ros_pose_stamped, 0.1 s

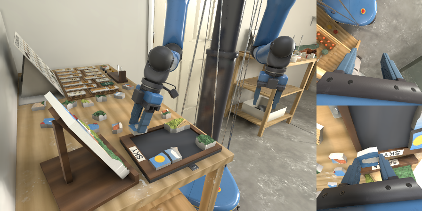R 583 -148 73, 29 -19 -94, 55 84 -1, 45. L 219 236 91, 0 0 -100, 0 100 0, 60. Base. Camera 1062 122 416, -83 -35 -44, -41 91 5
right_pose: {position: {x: 0.5825, y: -0.1475, z: 0.0727}, orientation: {x: 0.279, y: 0.944, z: -0.053, w: 0.167}}
right_gripper: {position: 0.0447}
left_pose: {position: {x: 0.2190, y: 0.2362, z: 0.0911}, orientation: {x: -0.002, y: -1.000, z: 0.001, w: 0.001}}
left_gripper: {position: 0.0598}
base: {forward: 0.0000, left: 0.0000, turn_left: 0.000}

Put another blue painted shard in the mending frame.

right_pose: {position: {x: 0.5816, y: -0.1376, z: 0.0724}, orientation: {x: 0.287, y: 0.943, z: -0.049, w: 0.164}}
right_gripper: {position: 0.0349}
left_pose: {position: {x: 0.2189, y: 0.2356, z: 0.0912}, orientation: {x: -0.002, y: -1.000, z: 0.001, w: 0.000}}
base: {forward: 0.0000, left: -0.0001, turn_left: 0.000}
